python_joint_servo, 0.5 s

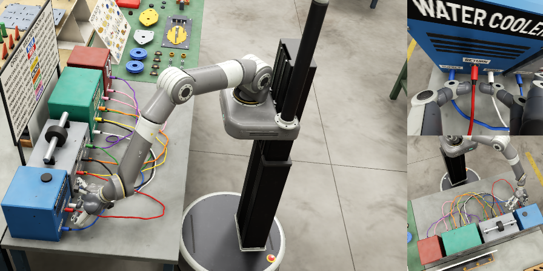R joints -34 70 5 78 103 -43 39, 724 320 78, 64 -20 -74, -15 -98 13, 14, tips 0 -20 157, 30 122 159, 0 17 160, -30 125 156. Torso joints 921. Base. Camera 465 1417 1490, -13 -73 -67, -99 8 9
arm.servo_j([-0.597, 1.230, 0.087, 1.367, 1.803, -0.742, 0.681])
arm.gripper.move(0.014)
arm.move_thumb(0.000, -0.020, 0.157)
arm.move_index(0.030, 0.122, 0.159)
arm.move_middle(0.000, 0.017, 0.160)
arm.move_ring(-0.030, 0.125, 0.156)
torso.move(0.921)
base.move(0.000, 0.000, 0.000)

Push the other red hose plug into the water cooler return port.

arm.servo_j([-0.597, 1.234, 0.087, 1.362, 1.804, -0.743, 0.680])
arm.gripper.move(0.004)
arm.move_thumb(0.000, -0.016, 0.158)
arm.move_index(0.030, 0.125, 0.157)
arm.move_middle(0.000, 0.012, 0.160)
arm.move_ring(-0.030, 0.125, 0.157)
